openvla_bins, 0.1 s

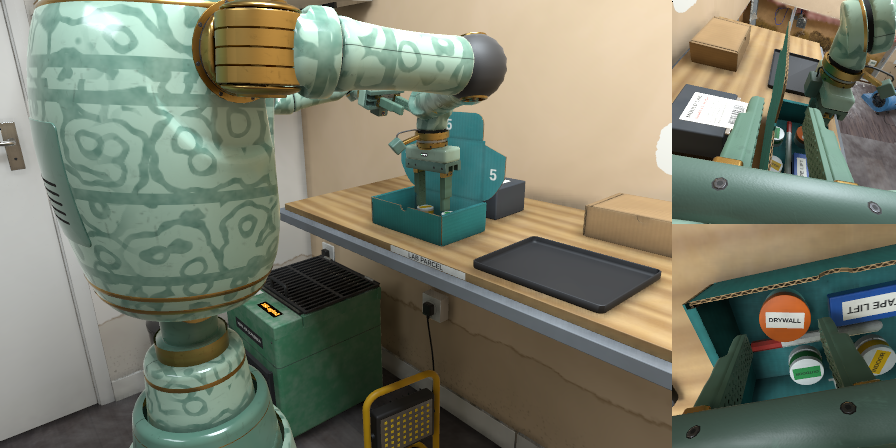R 206 -46 1076, 7 95 31, -61 -21 77, 57. L 168 -277 1216, 56 47 -68, -82 20 -54, 34. Base. Camera 396, -5 -95 -31

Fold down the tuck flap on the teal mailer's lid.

132 117 122 134 110 121 124 128 128 128 128 128 128 79 128 128 128
